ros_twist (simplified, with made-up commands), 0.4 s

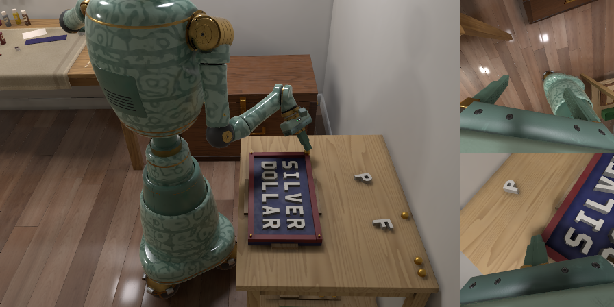R 188 -518 65, -16 -60 -78, -96 27 -1, 0. L 348 385 73, 0 0 -100, 0 -100 0, 110. Base. Camera -925 -943 1055, 62 43 -65, 53 -84 -5

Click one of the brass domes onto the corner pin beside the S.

right_twist: {linear: {x: 0.000, y: -0.001, z: -0.001}, angular: {x: 0.00, y: 0.00, z: 0.00}}
right_gripper: {position: 0.000}
left_twist: {linear: {x: 0.000, y: 0.001, z: 0.000}, angular: {x: 0.00, y: 0.00, z: 0.00}}
left_gripper: {position: 0.110}
cmd_vel: {linear: {x: 0.000, y: 0.000}, angular: {z: 0.000}}
